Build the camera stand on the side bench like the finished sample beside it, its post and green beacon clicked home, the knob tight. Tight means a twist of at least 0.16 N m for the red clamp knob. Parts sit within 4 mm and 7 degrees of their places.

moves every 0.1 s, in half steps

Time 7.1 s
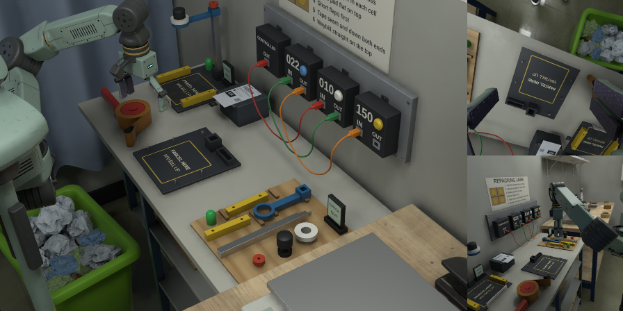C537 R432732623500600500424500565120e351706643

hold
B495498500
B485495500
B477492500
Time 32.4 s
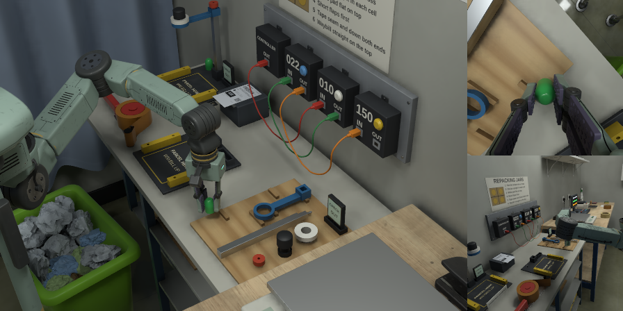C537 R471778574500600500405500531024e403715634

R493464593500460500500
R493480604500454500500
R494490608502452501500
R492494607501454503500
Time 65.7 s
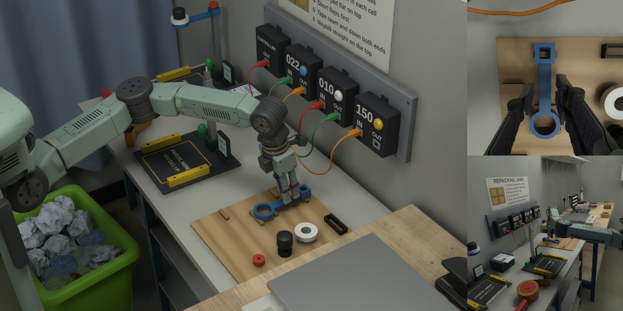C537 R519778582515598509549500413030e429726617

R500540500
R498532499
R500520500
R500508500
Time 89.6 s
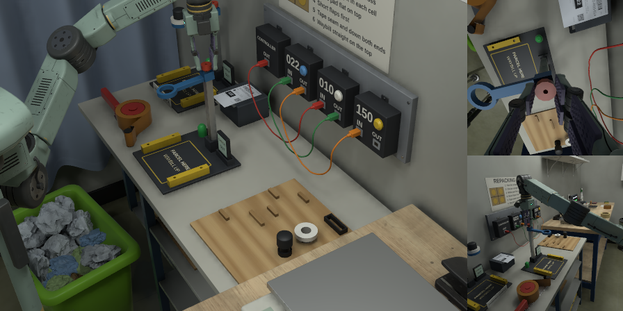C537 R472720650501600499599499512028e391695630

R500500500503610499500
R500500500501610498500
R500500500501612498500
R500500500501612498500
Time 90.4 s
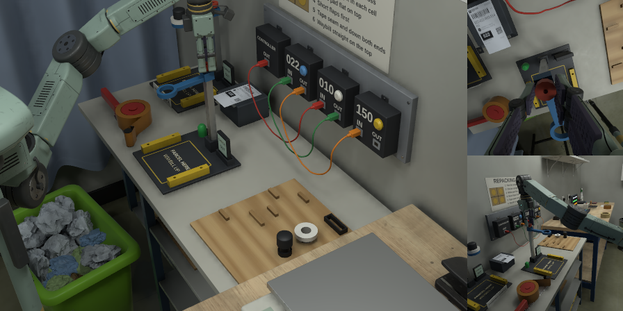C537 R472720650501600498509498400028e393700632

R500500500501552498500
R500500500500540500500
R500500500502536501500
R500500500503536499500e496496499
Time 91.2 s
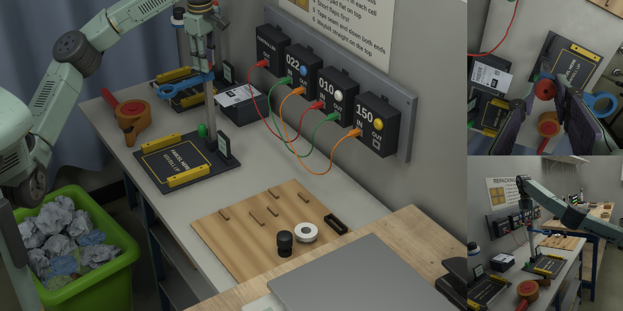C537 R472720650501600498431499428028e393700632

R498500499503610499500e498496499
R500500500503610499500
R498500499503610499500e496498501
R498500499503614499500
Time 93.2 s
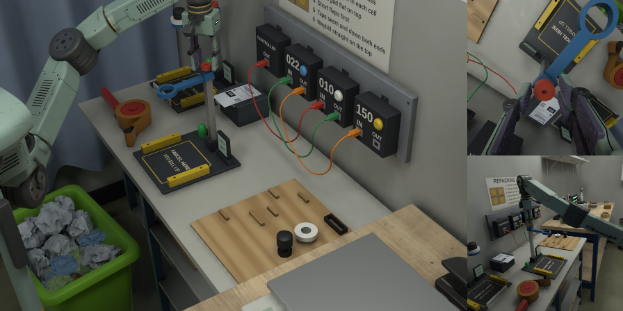C537 R472720650501600500404501529039e391698631

R500500500497386501500
R500500500498390499500
R500500500498388499500
R500500500498388499500
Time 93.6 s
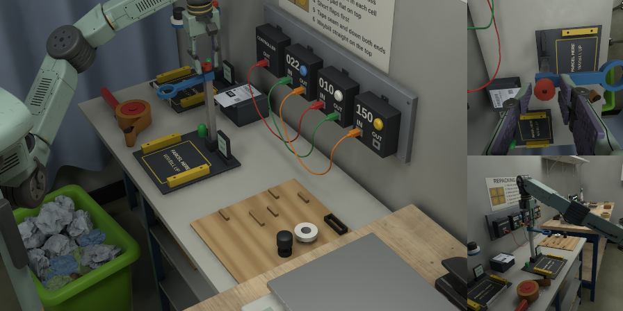C537 R472720650501600499408501460039e391695630

R500500500497386501500
R500500500497390501500
R500500500497388501500
R500500500500390500500e496494499
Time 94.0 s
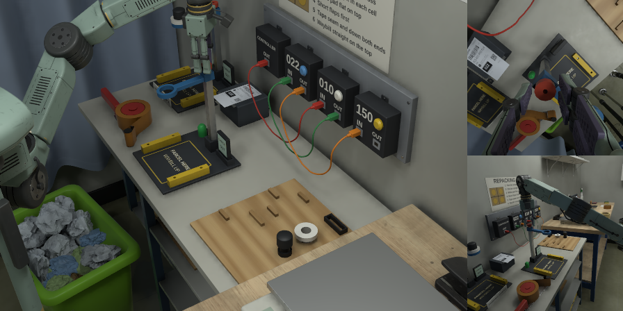C537 R472720650501600499477499403039e390692628

R500500500500388500500
R500500500497390501500e499500502
R500500500497386501500e501504503
R500500500498386499500
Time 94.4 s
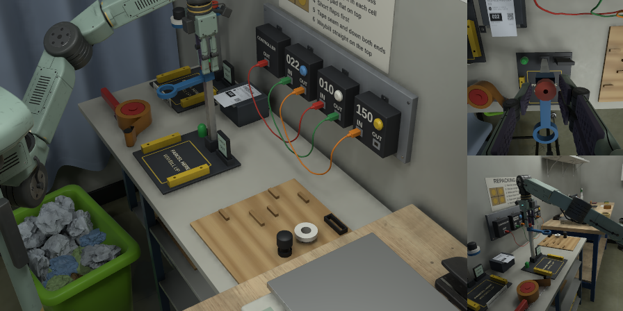C537 R472720650501600499555499416039e390692629

R500500500498388499500e499502502
R500498500497388501500
R500500500497388501500e503500499
R500500500499390502500e501504503
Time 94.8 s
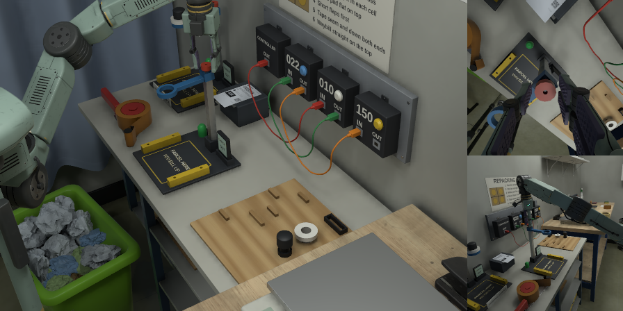C537 R472720650502600499596498473039e389692628

R500500500497388501500
R500502500498388499500e499498502
R500500500498388499500e499502502
R500500500497388501500
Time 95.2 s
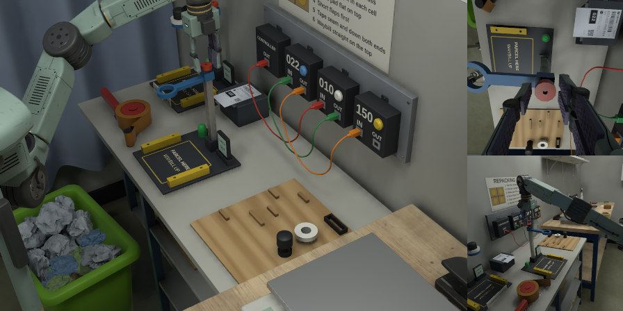C537 R472720650502600500586499552039e389692629

R500500500497388501500
R500500500499388502500e498490493
R500498500499398502485
Re502502501
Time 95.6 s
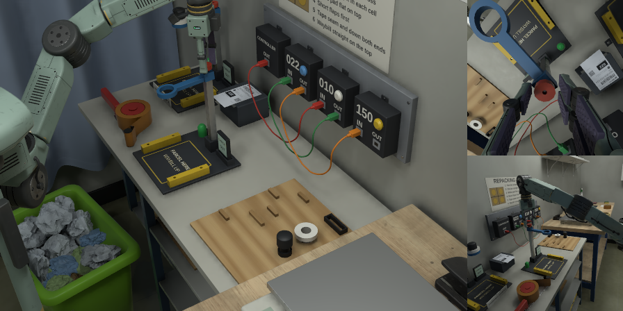C537 R472720650501600500517500598037e389690627

R500500500500500500500
R500502500501554498500
R500500500501592498500
R500500500503608499500
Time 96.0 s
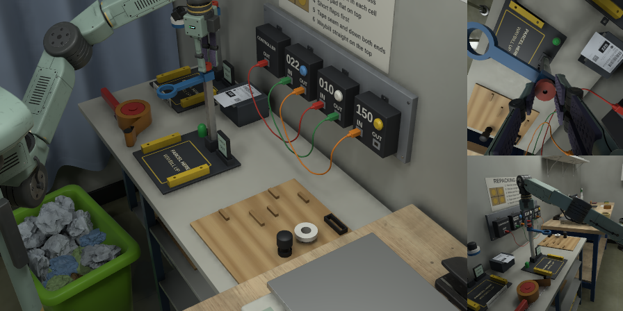C537 R472720650502600499559500581027e390692629

R500500500503610499500
R500500500503612499500
R499500502503612499500
R500500500503612499500
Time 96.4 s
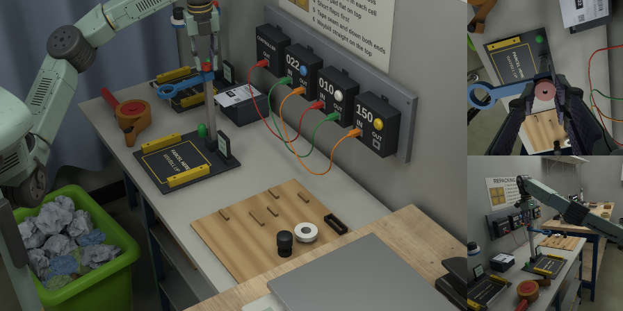C537 R472720650501600499599499513027e391695630

R500500500503610499500
R500500500503612499500
R500500500501612498500
R500500500501610498500
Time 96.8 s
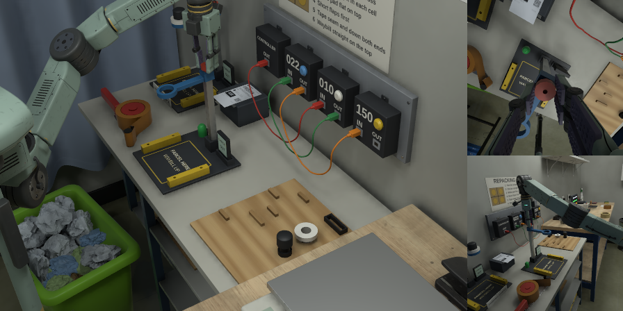C537 R472720650501600499577498437027e392698631

R500500500503612499500
R500500500503610499500
R499500502503612499500
R499500502503610499500e500502500
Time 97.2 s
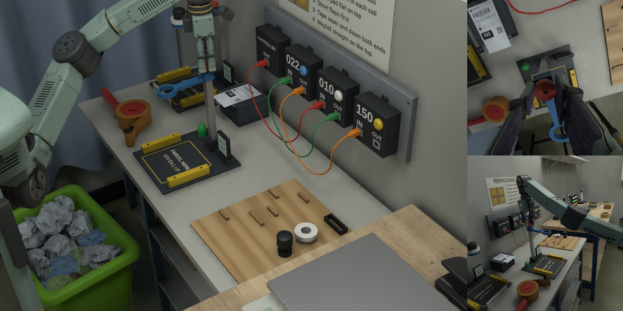C537 R472720650501600499508499400027e393700632

R500500500503614499500
R500500500503614499500e498498499
R500500500503612499500
R500500500503610499500e498496499
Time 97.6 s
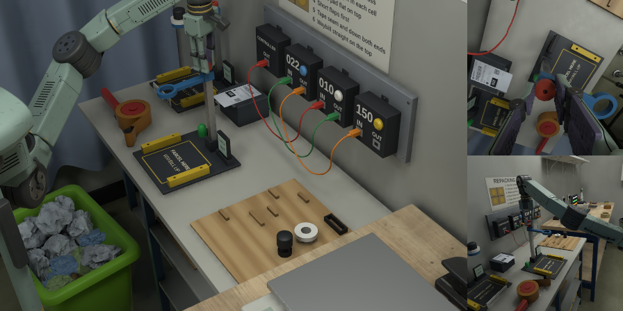C537 R472720650501600499432500426027e393700632

R500500500503612499500
R499500502503612499500e498498499
R500500500503606499500
R500500500503582499500
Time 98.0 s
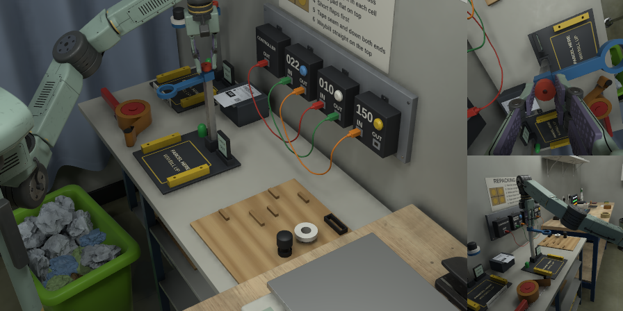C537 R472720650501600499400501495027e393700632

R500500500501554498500e496498501
R500500500501540498500
R500500500501536498500
R499500502500538500500
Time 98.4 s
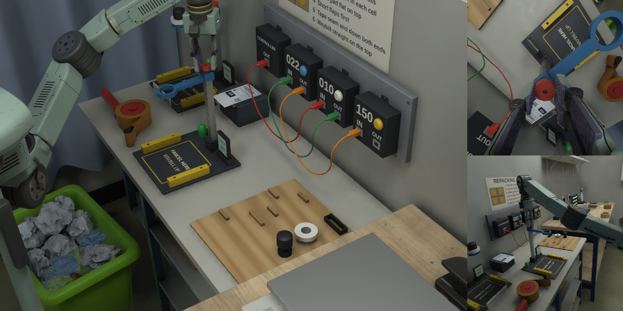C537 R472720650501600500403501525027e393700632

R499500502500542500500
R500500500501566498500e497496501
R500500500501594498500
R500500500503610499500e497498501
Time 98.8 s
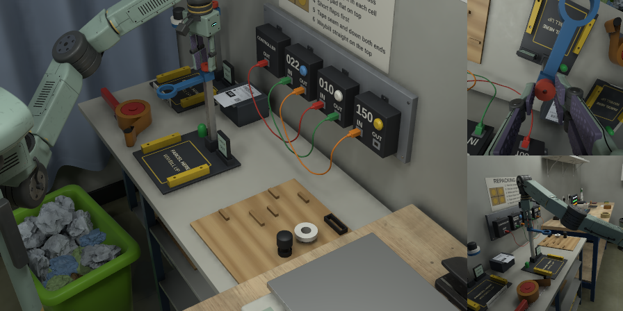C537 R472720650501600499430501571027e393700632

R500500500503604499500
R500500500503568499500
R499498502500526500500
hold
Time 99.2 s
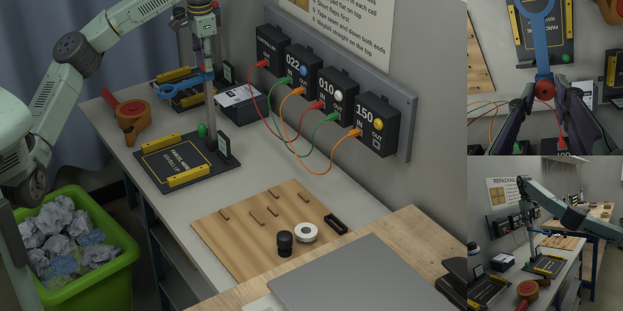C537 R472720650501600499464501593027e393701633

hold
R500500500500490500512
R500500500500474500500
R500500500500440500500
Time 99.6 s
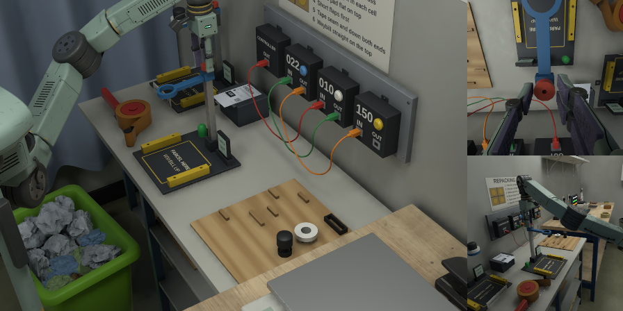C537 R472720650501600499457501590034e393701633

R500502500499408502500
R500500500497394501500
R500500500497390501500
R498500499499390502500e494482492
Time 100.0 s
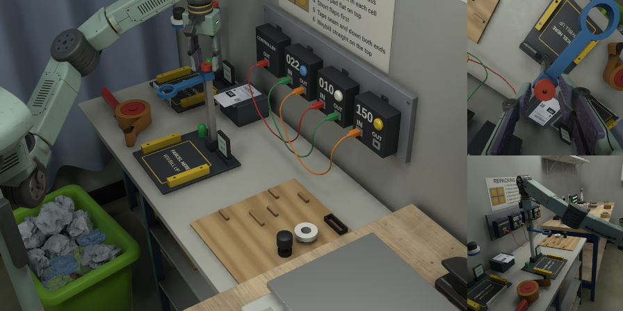C537 R472720650501600499404501528039e392699632

R500500500500388500500
R500500500498390499500
R500500500498386499500
R500500500497388501500
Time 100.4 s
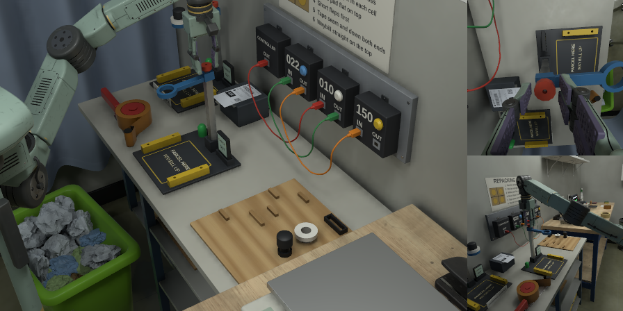C537 R472720650501600499414500449039e391695630

R500498500497390501500
R500500500497390501500
R500500500499388502500
R500500500499390502500e497494497
